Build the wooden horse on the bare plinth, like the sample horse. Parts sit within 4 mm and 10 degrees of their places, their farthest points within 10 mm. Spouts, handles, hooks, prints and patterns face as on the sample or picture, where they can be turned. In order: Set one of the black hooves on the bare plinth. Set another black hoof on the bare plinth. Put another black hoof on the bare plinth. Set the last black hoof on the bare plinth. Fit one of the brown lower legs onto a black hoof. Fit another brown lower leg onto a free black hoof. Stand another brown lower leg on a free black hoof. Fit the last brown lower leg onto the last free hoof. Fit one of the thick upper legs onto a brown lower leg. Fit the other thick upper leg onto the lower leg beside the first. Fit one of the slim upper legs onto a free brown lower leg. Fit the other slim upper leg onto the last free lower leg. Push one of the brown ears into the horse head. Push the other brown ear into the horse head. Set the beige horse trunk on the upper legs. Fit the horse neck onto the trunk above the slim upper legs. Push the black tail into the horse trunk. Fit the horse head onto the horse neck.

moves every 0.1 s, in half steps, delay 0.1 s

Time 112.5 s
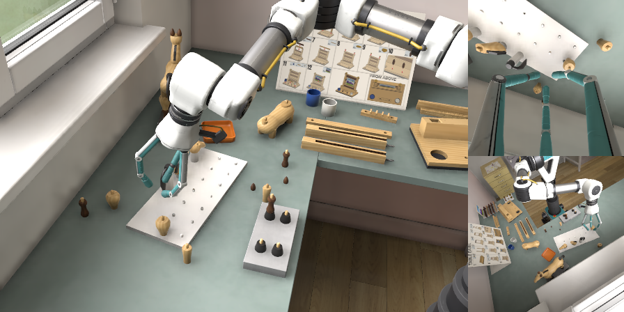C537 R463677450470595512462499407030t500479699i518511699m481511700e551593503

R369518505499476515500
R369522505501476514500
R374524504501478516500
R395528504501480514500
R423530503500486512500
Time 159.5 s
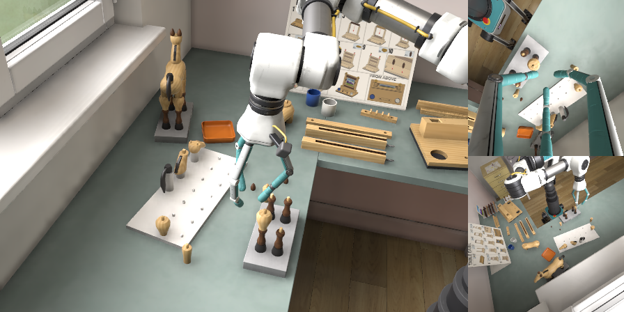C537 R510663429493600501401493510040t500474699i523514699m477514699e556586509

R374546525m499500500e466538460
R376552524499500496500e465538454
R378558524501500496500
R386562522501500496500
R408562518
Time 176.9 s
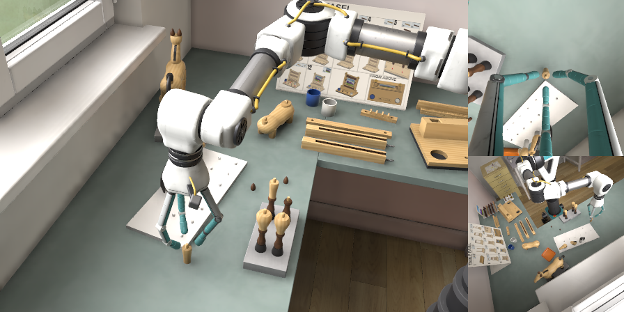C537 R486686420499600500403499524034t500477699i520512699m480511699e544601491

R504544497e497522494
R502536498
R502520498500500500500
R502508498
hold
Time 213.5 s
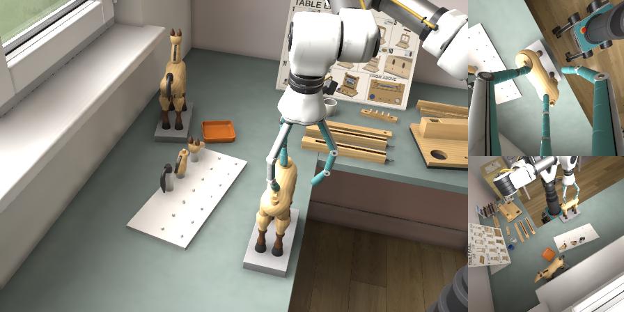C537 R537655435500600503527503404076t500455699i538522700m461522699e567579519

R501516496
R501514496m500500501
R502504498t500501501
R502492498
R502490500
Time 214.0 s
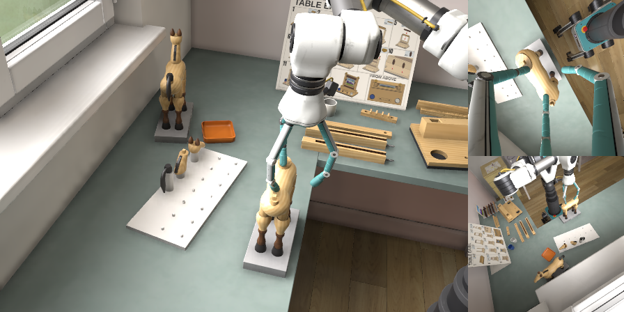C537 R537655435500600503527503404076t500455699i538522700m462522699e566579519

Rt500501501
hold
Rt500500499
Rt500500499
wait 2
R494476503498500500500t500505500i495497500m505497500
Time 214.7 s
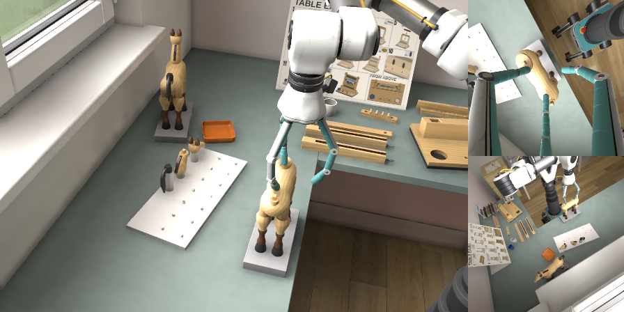C537 R537654435501600503527502404076t500456699i538522700m461522700e567579519

R484458513t500511500i490494500m510494500
R458458537494500503500t500512500i490494500m511494500
R436478559494498503500t500501500i498499500m502499499e534514538
R417504577493500503500t500506499i493496498m508496498e535534544
R409520585493500503500t500502500i498499500m503498500e530540539
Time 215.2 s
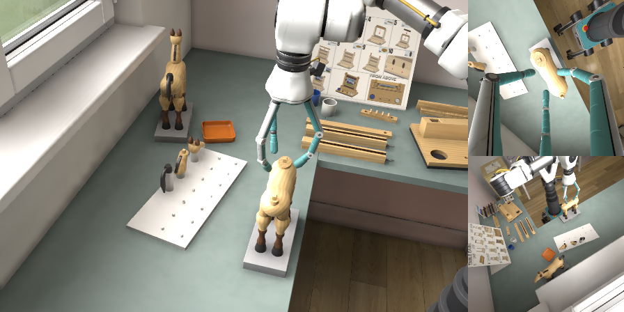C537 R527649444499600499528499404056t500465699i529517699m471517699e572580524

R407530585493500503500t500502500i497498500m503498500e528544537
R409536585493498505500t500505499i493496499m507496499e522544530
R409542585493498505500t500501500i499499500m501499500e517546525
R411546585493500505500t500505499i495497499m506497499e512542518
R410546583493500505500t500499501i503502501m496502501
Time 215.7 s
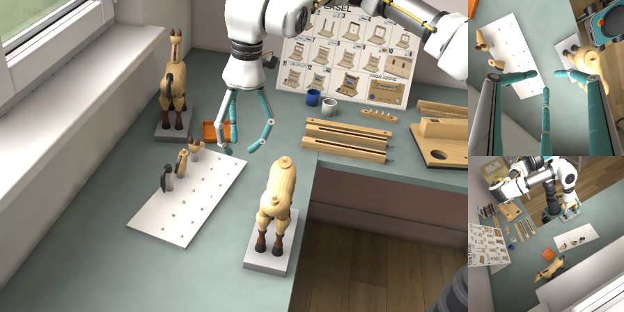C537 R506657462497600492528493404041t500471699i523513699m478513699e576589530

R412548580493500505500t500499501
R412552580493500505500
R414556580493500505500
R415558578493500505500
R420558573493500505500e481534487
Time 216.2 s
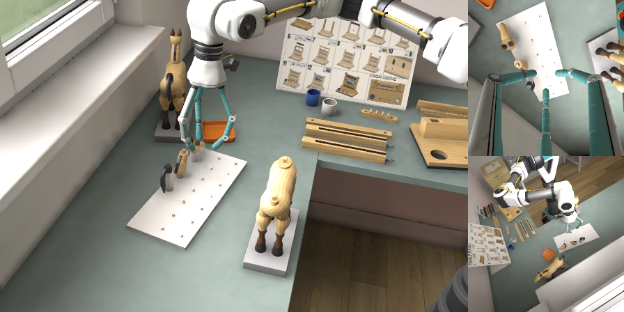C537 R487669480495599486529488405046t500470700i525515699m475514699e574598530

R434556560495500505500
R453550542497500505500
R476532521
R489514508
R498500498500500502500
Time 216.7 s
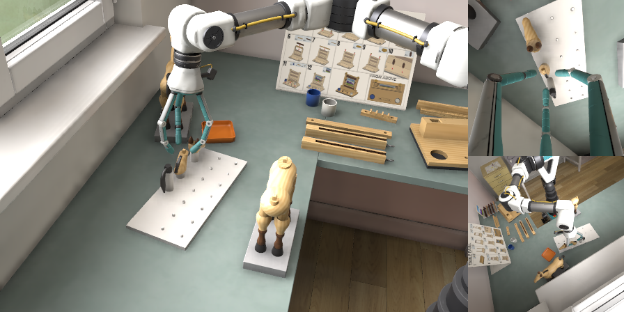C537 R477679489493598483529485405046t500470700i525515699m475514699e571602528

hold
hold
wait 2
R502516498
R499534496
R501550494
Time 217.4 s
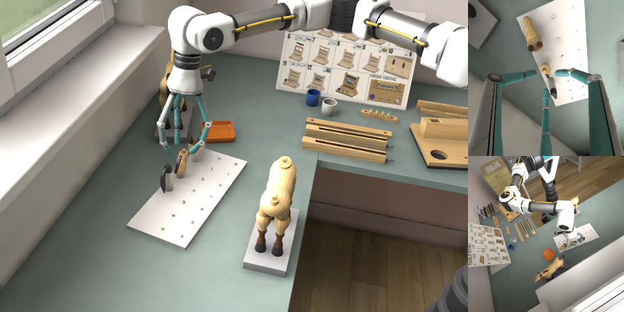C537 R476681488493598483529485405046t500470700i525515699m475514699e570604527

R499550494
R501542494
R501530496
R502516498
R502506498
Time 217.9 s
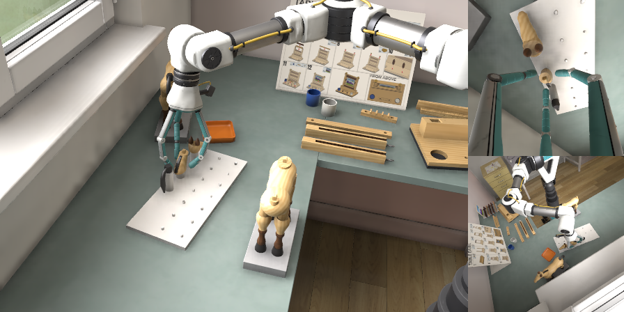C537 R476690488493598483529485405046t500470700i525515699m475514699e570608527

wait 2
Rt500503500i498499500m502499500
Rt500509500i493496500m507496500
Rt500512500i490494500m510494500
Rt500512500i490494500m510494500
Rt500503499i497498499m503498499
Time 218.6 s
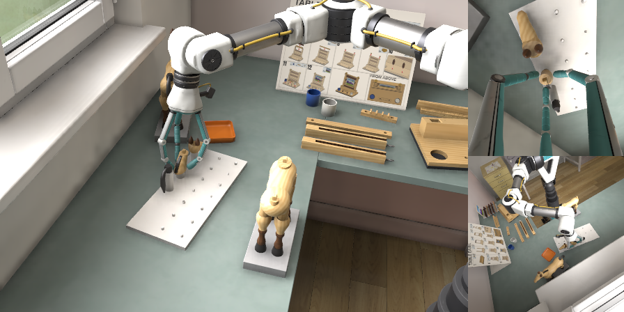C537 R476690488493598483529486405028t500480700i518510699m482510699e570608527

Rt500509496i488493495m511494496
Rt500518493i477486490m521488491
Rt500523491i471483487m527485488
Rt500515495i481487492m517491493
R502494498
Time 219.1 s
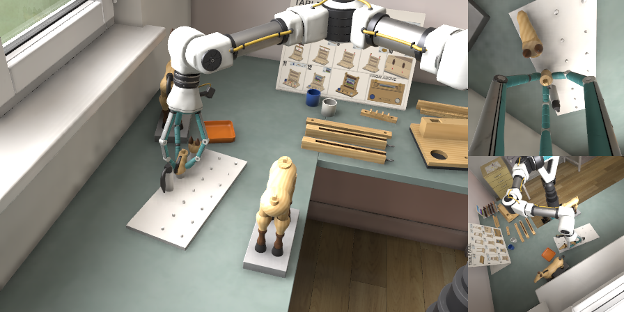C537 R476690488492598483529486405022t500484698i516510699m486508698e570608527

R504490497t500514496
R504482497i481486492e500490500
R504476497e500486500
R504478497
hold
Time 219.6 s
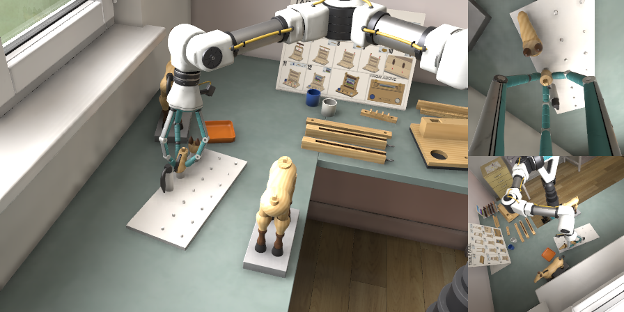C537 R476688488492598483529486405022t500483698i516510699m486508698e570606527

hold
hold
R511474494498500500500
R524450487498498500500i481486492m516492494
R548426472498496500500
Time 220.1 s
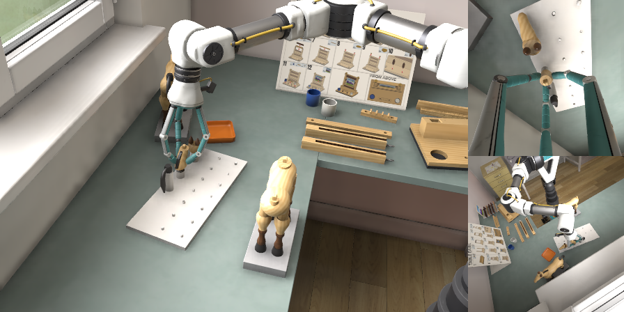C537 R478684487492598482529485406022t500483698i516510699m486508698e571605528

R571418458498492500500
R587418444498492500500e550464535
R596422438496492501500
R600426436496492499500t500516494i478484490m519491492
R601432433496492499500t500519494i475482489m522489491
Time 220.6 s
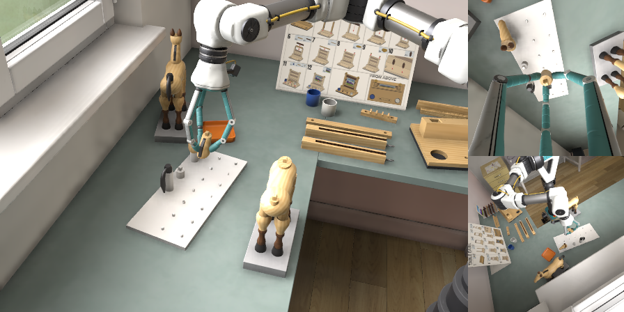C537 R495667476492598480534484408022t500483698i516510699m486508698e581598535

R601434433496490499500t500521493i473480487m525488490
R603436431496490499500e538472519
R603436431496490499500
R605440431498492498500m523487490
R605444431498492498500
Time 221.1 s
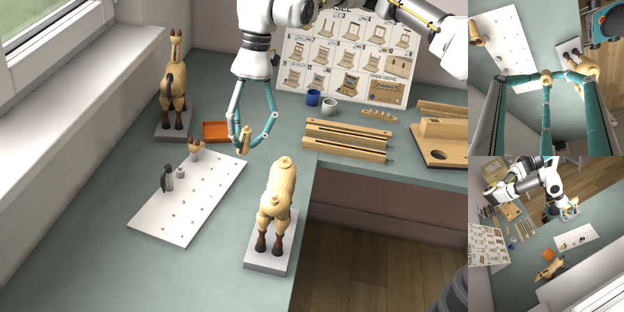C537 R517654462493597477540482410021t500483698i517509699m487508698e590592540

R601452433496492499500t500517494i476484489m519490492
R585470443496492499500t500519494i473482488m522488491
R565488457t500520493i472481487m523487490e518490507
R538498474t501517494i476483489m519490492
Rt501514496i480485492m515493495
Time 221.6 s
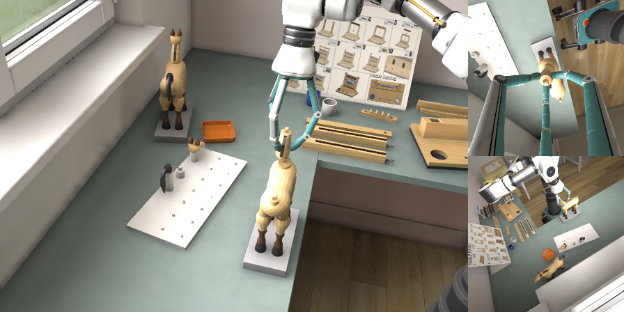C537 R534648451494597475544480413021t500483698i517509699m487508698e593589541

hold
Rt501514496i480485491
Rt501514496m515492494
hold
hold
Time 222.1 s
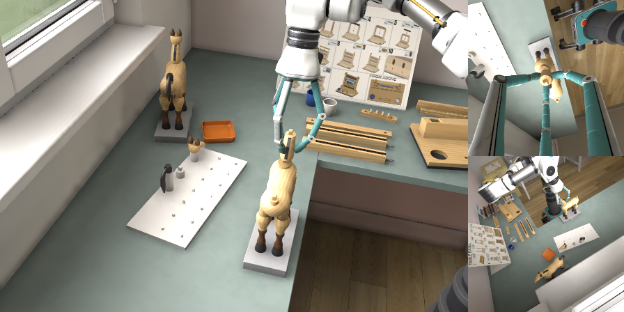C537 R535648451495597475544480413022t500483699i517509699m487508698e593588541

R499498496
hold
hold
hold
R500502498
R500506498500502500500
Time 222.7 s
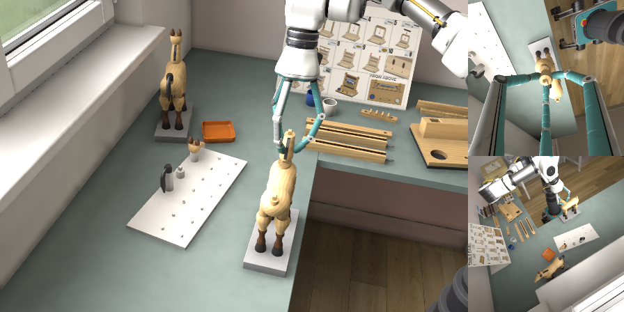C537 R534648450495597475544480413022t500483699i517509699m487508698e593589541

R500510498t501514496i479486491m514492495
R500512498
R502514498500502500500
R501516496
R503518495
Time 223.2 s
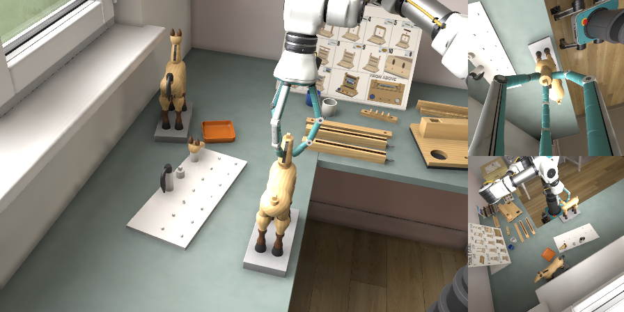C537 R534651451494597474543479412022t500483699i516509698m486508698e593590541

R503524495t501517494i477484489m517491493
R503526495t501519493i475482488m520489491
R503524493t501521492i472481487m523488490
R503520493t501521493i473481488
Rt500521493i473484489m525486489
